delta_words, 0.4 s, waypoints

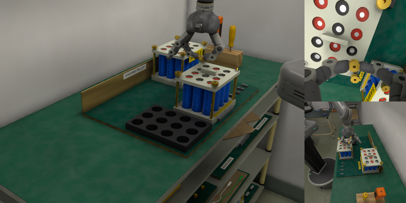R 182 439 1210, 0 100 1, -92 -1 38, 17, tips 0 -23 157, 30 109 169, 0 17 159, -30 109 169. Base. Camera 623, 1 45 89, 100 -2 0

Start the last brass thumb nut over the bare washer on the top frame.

R right 85 up 24 near 12 tipnear 1 cw 27 close 15t500506497i500489507m500489495r500490506 B500500500
